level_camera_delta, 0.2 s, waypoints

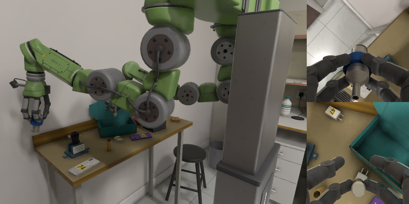R -220 308 1015, -44 88 21, 42 0 91, 35, tips 18 -26 146, 18 25 147, -18 14 143, -18 -13 143. L -453 256 718, -14 99 5, -2 -5 100, 14, tips 21 12 144, 18 -18 146, -18 -18 146, -18 17 146. Base. Camera 492, 0 25 97, 100 -2 0

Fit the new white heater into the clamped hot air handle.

R460500460500493500500t500500500i500500500m500483492r500517492 L501500500500501499487t497471482i500546468m500544469r500456470 B500500500
